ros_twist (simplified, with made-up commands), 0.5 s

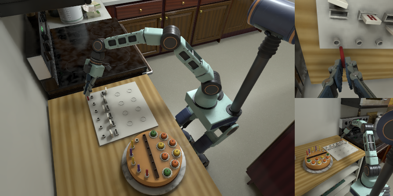R 681 -243 959, 48 18 -86, -34 94 1, 8. Base. Camera 672 581 1759, -27 -61 -75, -92 39 1

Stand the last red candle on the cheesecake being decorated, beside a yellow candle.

twist: {linear: {x: -0.048, y: 0.128, z: 0.087}, angular: {x: -0.01, y: 0.02, z: 0.03}}
gripper: {position: 0.006}
cmd_vel: {linear: {x: 0.000, y: 0.000}, angular: {z: 0.000}}
